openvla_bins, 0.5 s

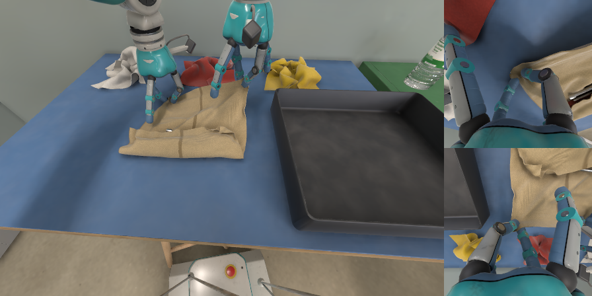R 44 -142 348, 0 63 78, -65 -59 48, 0, tips 0 -6 125, 75 0 122, 0 3 127, -75 0 122. L -144 -129 440, 0 62 79, 99 13 -10, 9, tips 0 16 123, 96 0 109, 0 -6 124, -96 0 109. Base. Head -9 52. Camera 278, 0 -62 -78

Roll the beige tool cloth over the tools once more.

128 128 128 128 128 128 0 128 128 128 128 128 128 128 128 128 128 128 128 128 128 128 128 128 128 0 128 120 124 126 128 130 128 141 121 131 128 130 128 128 128 128 128
